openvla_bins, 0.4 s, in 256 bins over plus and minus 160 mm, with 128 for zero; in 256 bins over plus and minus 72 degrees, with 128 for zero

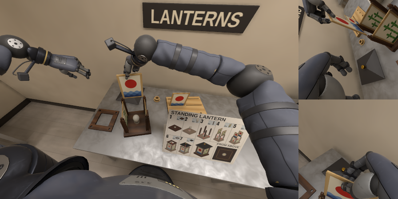R -112 -119 499, -37 62 70, -16 -78 61, 0, tips 15 40 125, 23 55 125, 6 55 126, -10 41 58, -21 38 54. L -367 -125 536, -3 25 97, -100 7 -5, 50, tips 15 -14 124, 23 -80 125, 6 -79 125, -10 -40 66, -21 -39 60. Base. Head 12 50. Camera 705, 0 -64 -77

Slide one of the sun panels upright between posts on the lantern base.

128 137 140 128 128 128 0 128 128 128 128 128 128 128 128 128 128 128 128 128 128 128 128 128 128 128 128 128 132 128 128 128 128 128 128 128 128 128 128 128 128 128 128 128 128 128 128 128 128
